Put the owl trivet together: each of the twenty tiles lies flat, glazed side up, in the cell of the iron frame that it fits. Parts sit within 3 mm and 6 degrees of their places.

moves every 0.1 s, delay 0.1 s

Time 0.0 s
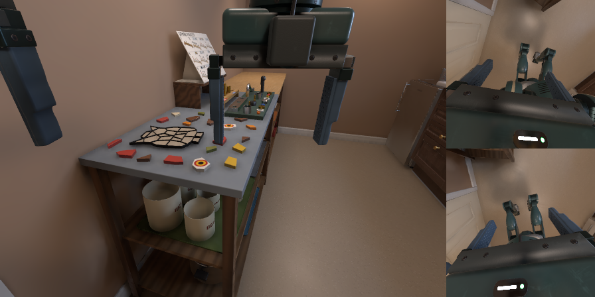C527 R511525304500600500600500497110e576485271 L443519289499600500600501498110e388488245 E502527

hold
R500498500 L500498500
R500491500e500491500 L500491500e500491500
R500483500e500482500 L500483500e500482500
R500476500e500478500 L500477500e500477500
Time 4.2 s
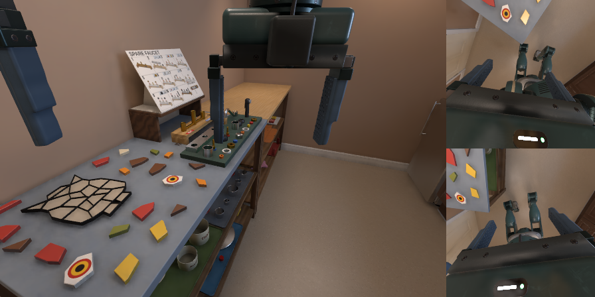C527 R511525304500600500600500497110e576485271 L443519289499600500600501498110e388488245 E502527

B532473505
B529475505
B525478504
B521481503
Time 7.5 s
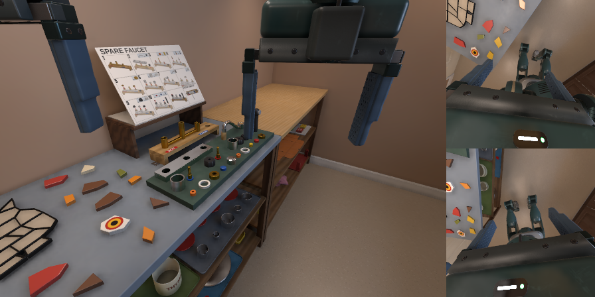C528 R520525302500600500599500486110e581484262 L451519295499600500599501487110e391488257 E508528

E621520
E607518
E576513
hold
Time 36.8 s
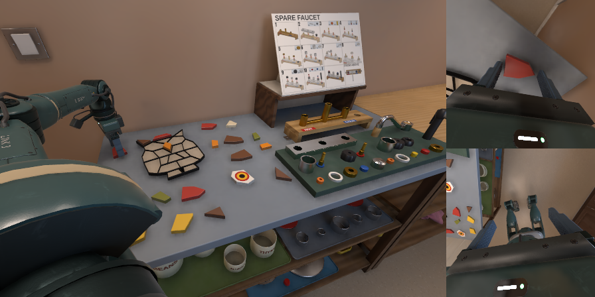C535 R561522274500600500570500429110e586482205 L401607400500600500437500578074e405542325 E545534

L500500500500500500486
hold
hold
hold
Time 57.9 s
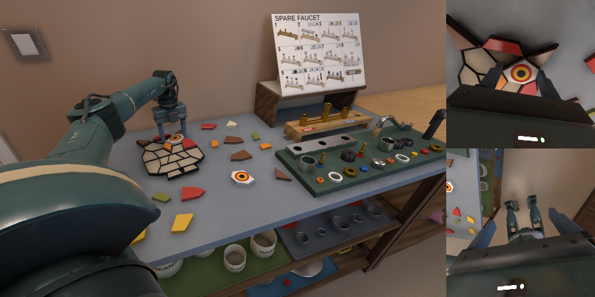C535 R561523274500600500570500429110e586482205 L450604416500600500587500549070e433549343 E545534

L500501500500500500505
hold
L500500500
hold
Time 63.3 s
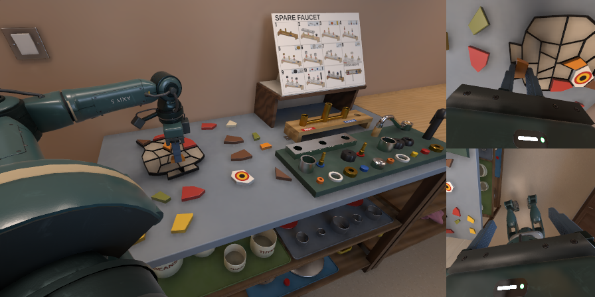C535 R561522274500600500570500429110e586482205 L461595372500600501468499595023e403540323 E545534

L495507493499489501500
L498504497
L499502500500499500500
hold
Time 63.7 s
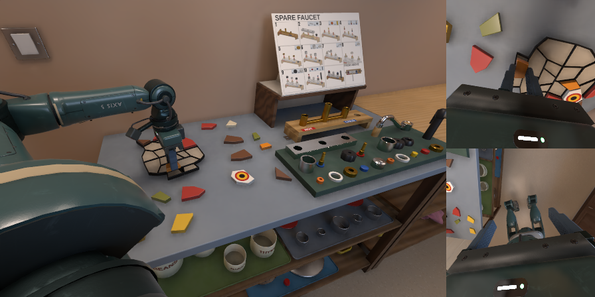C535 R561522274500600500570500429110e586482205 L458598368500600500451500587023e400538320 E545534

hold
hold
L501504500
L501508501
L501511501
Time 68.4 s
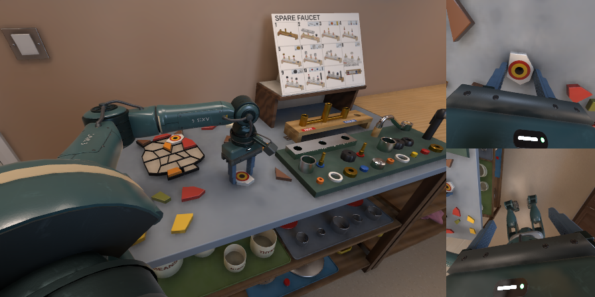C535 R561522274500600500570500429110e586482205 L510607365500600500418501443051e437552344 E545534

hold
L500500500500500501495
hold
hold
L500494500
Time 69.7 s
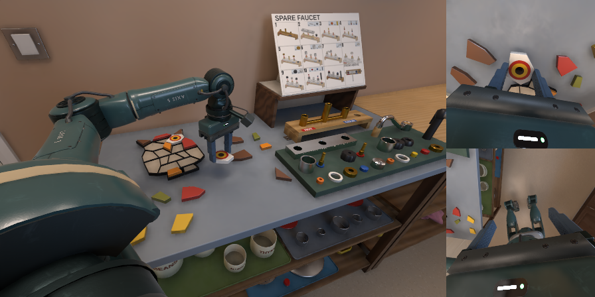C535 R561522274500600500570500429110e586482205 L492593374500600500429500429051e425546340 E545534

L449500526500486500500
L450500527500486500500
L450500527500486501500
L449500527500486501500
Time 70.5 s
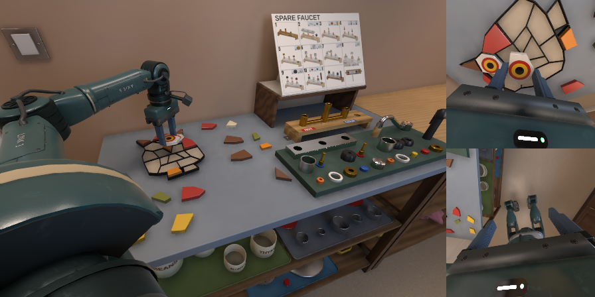C535 R561522274500600501570500429110e586482205 L448593397501600500465500406051e412543331 E545534

L471511516500492500500
L481508510501494500500
L489506506
L495503503
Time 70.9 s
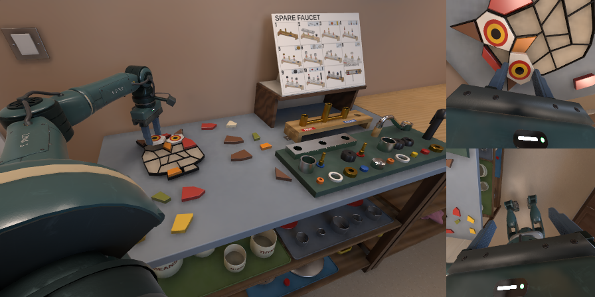C535 R561522274500600500570500429110e586482205 L435598404500600499477500403051e413544332 E545534

L499502501
hold
L501500499500499500500
hold
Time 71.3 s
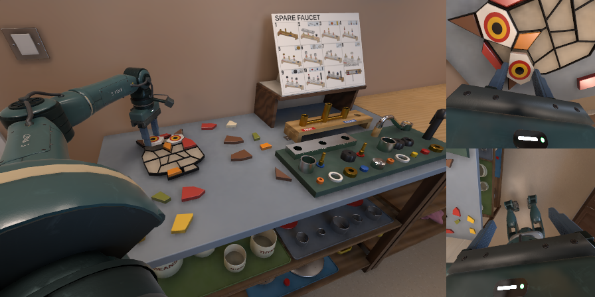C535 R561522274500600500570500429110e586482205 L433599405500600500478500402051e413544332 E545534

hold
L499503499
L499507499
L499509499
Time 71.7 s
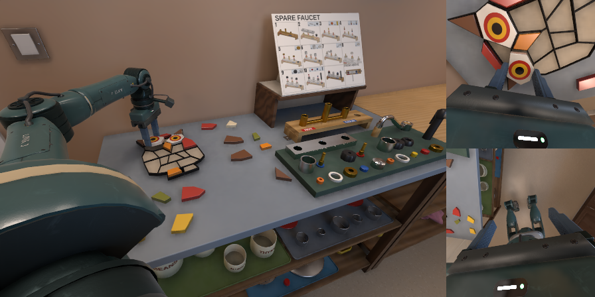C535 R561522274500600500570500429110e586482205 L433599404500600500479500402051e412544332 E545534

L500509500
L500507500
L501504500
L500502500
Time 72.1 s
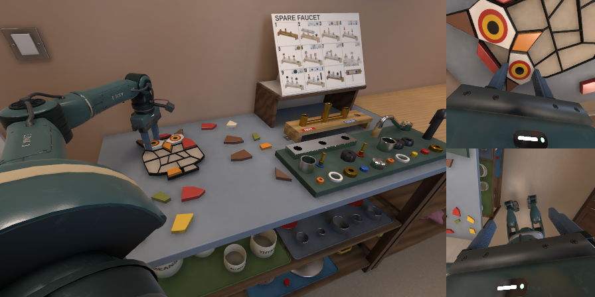C535 R561522274500600500570500429110e586482205 L433603404500600500479500402051e412545332 E545534

L500501500500500500510
L500501500500500500504
hold
hold
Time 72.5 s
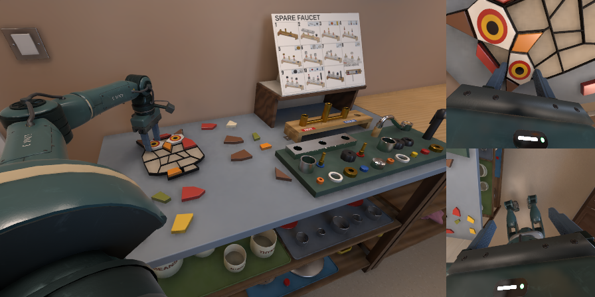C535 R561522274500600500570500429110e586482205 L433604404500600500479500402056e412545332 E545534

hold
hold
L500493500
L502486499500499500500
L511484494500491500500
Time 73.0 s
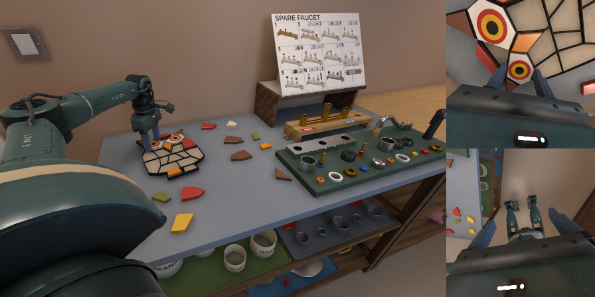C535 R561522274500600500570500429110e586482205 L433603404500600500479500402055e412545332 E545534

L522486488499482500497
L536491482499471500500
L545496478499464500500
L543498479499465500500
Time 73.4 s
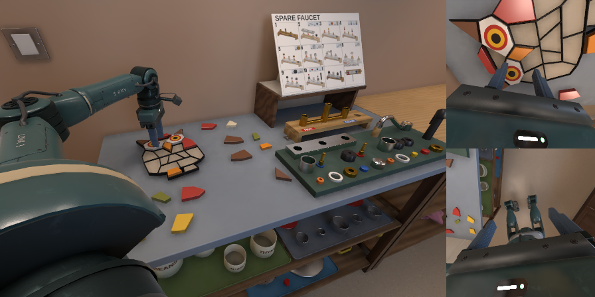C535 R561522274500600500570500429110e586482205 L442597399500600500504500400052e411544331 E545534

L535497482499471500500
L523497488499481499500
L513498493500489499497
L506499497500495500497
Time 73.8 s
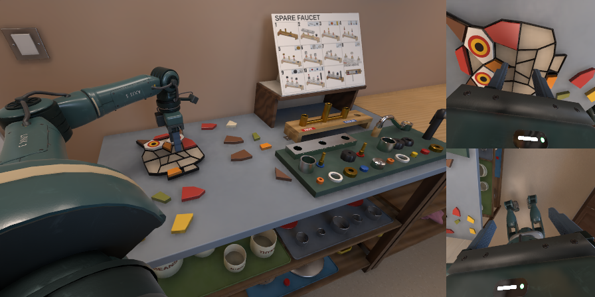C535 R561523274500600500570500429110e586482205 L457596392500600500545500411052e412544332 E545534

hold
hold
hold
hold
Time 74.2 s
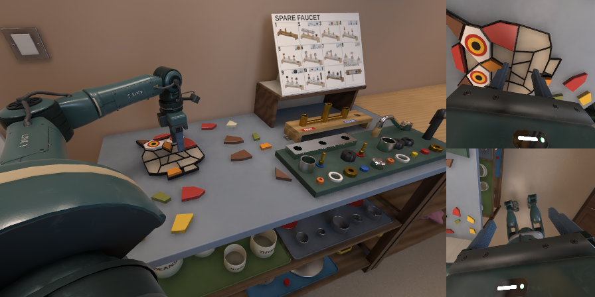C535 R561523274500600500570500429110e586482205 L459596391500600500549500413049e412544332 E545534

hold
B502499500
B509497500
B520493500
B532489500
B542486501
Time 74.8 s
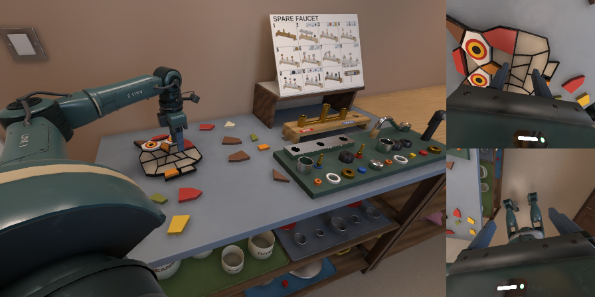C535 R561522274500600501570500429110e587482205 L459596391500600500549500413049e413544332 E545534

B549483501
B555481501
B559480501
B562479501
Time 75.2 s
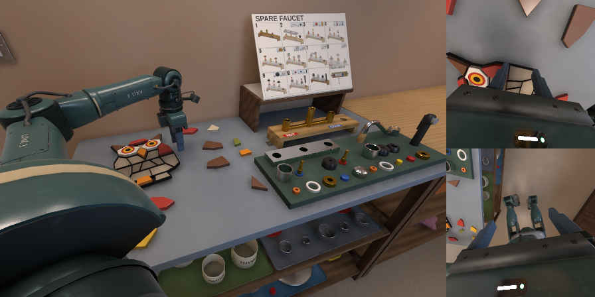C535 R561522274500600500570500429110e590482206 L459596391500600500549500413049e416544333 E545534

B562479501
B560479501
B557480501
B552482501
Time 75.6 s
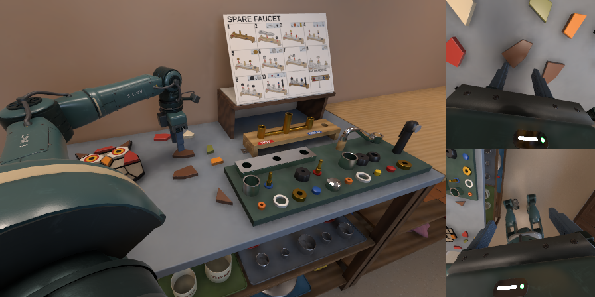C535 R561523274500600500570500429110e586482205 L459596391500600500549500413049e412544332 E545534

B544485500
B535488500
B526491500
B516495501
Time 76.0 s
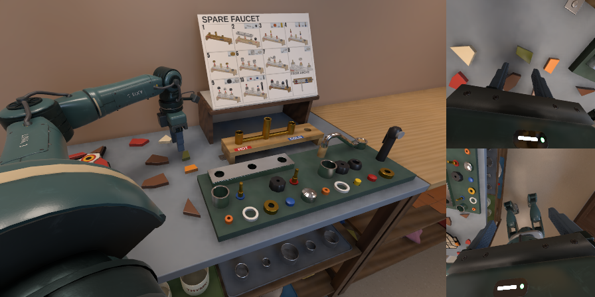C535 R561523274500600500570500429110e586482204 L459596391500600500549500413049e412544332 E545534

hold
hold
hold
hold
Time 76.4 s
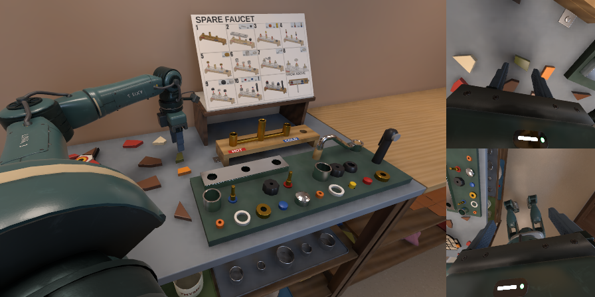C535 R561522274500600500570500429110e586482205 L459596391500600500549500413049e413544332 E545534

hold
hold
hold
L500510498500501500500
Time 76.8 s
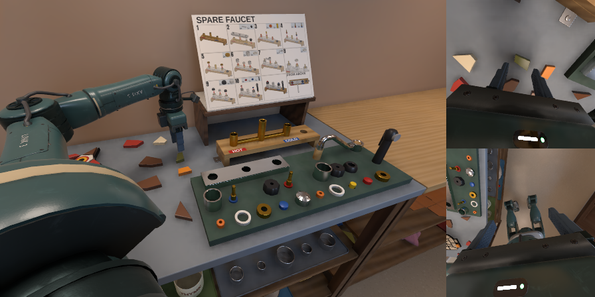C535 R561522274500600500570500429110e586482205 L459596391500600500549500413049e413544332 E545534

L501519497
L500521498
L500517499
L500513500
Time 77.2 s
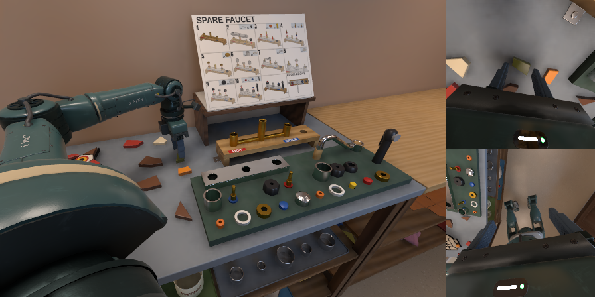C535 R561522274500600500570500429110e586482205 L459602390500600500548500412049e412545331 E545534

L500510500
L500507500
hold
L500501500
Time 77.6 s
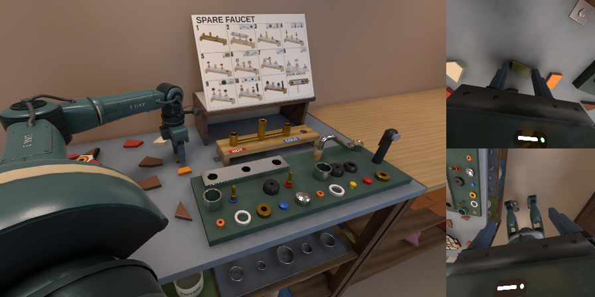C535 R561522274500600500570500429110e586482205 L459607390500600500548500412049e412545332 E545534

L500500500500500500487
hold
L500500500
hold
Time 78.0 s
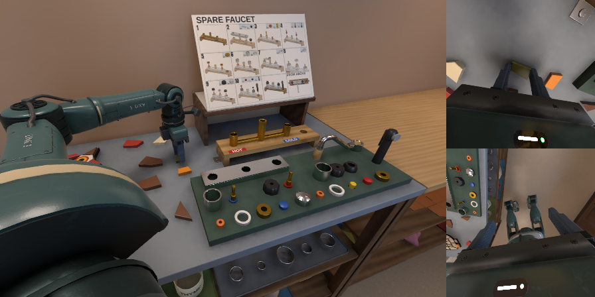C535 R561522274500600500570500429110e586482205 L459607390500600500548500412039e412545332 E545534

hold
L500500500500500500495
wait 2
L500493500
L499486499500502500500
L492480496500509500500
L483476492500518500500
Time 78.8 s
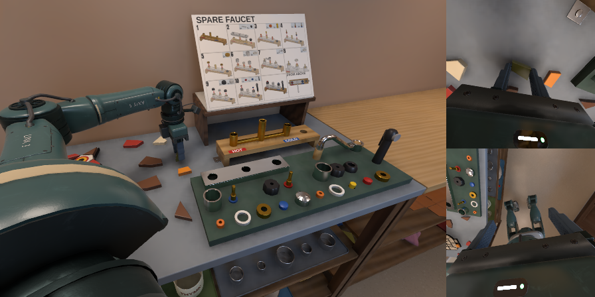C535 R561522274500600500570500429110e586482205 L459604390500600500547500412039e412545331 E545534

L473474487500529500500
L466476483500538500500
L461485481500543500500
L459495479500546500500
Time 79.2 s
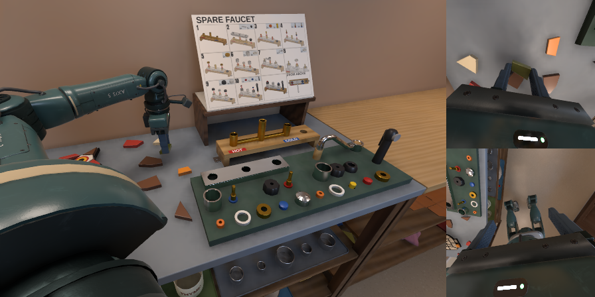C535 R561523274500600500570500429110e586482205 L448594385500600500508500400039e404539324 E545534

L458499479500547500500e477487468
L458500479501547500500
L459500480501547500500
L458500479500547501500
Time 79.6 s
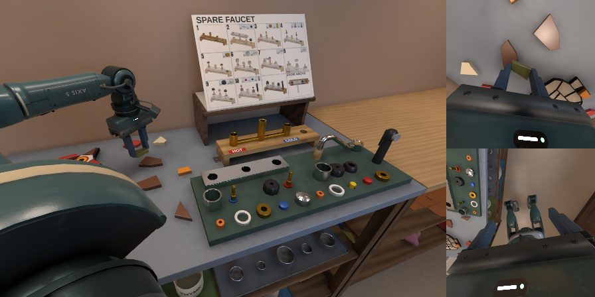C535 R561522274500600500570500429110e586482205 L430592376500600500443500418039e394533310 E545534

L458500479500547501500e486495468
L458500480500547500500
L458500480500547500500
L458499480501547500500
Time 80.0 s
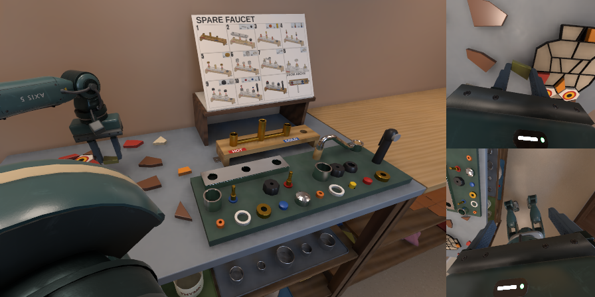C535 R561522274500600500570500429110e586482205 L414593368500600500406500465039e387530296 E545534

L458499480501547501500e492502470
L458501480501546501500
L460506480500545501500
L463510481500542501500
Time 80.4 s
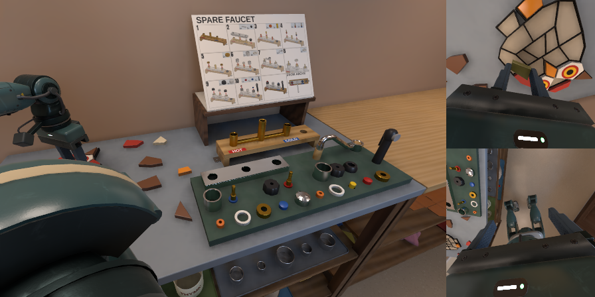C535 R561522274500600500570500429110e586482205 L394593358500600500409500541039e384530284 E545534

L468511484500536501500
L475510488500529500500e498507488
L484508493500519500500e498509493
L491506496500511500500e499505496
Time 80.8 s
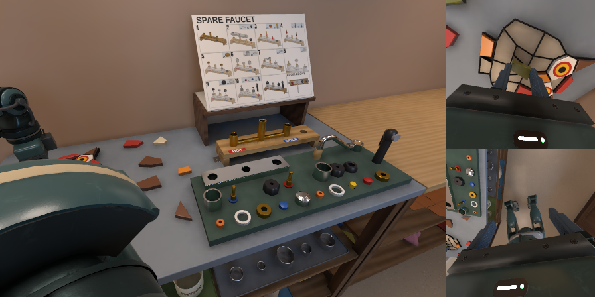C535 R561522274500600500570500429110e586482205 L381597352500600500439500580039e383532277 E545534

L496504498
L499502499
hold
hold
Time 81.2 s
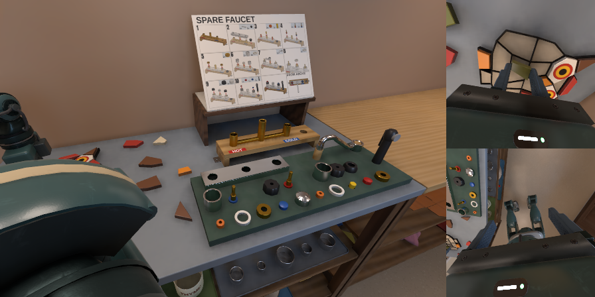C535 R561523274500600500570500429110e586482205 L377599350500600500452500587039e383533276 E545534

L500504499
L501508498
L501510499
L500510500
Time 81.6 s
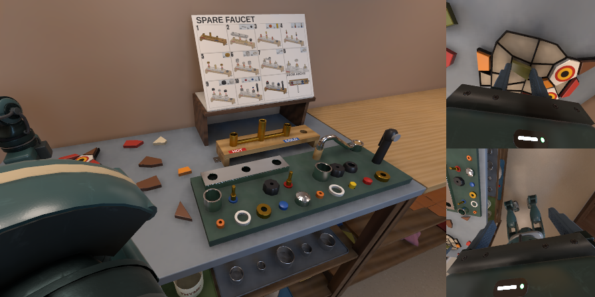C535 R561523274500600500570500429110e586482205 L377601349500600500451500587039e383533275 E545534

L500507500
L500505500
hold
L500501500500500501510
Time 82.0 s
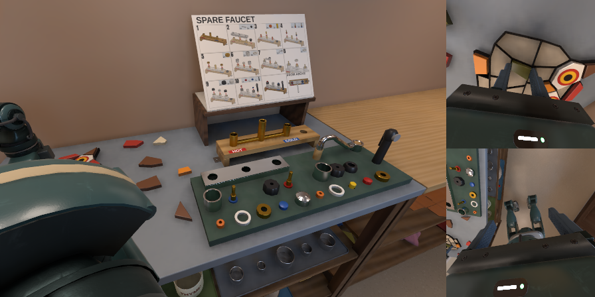C535 R561523274500600500570500429110e586482205 L377604349500600500451500587039e383534276 E545534

L500501500500500501505
hold
hold
hold
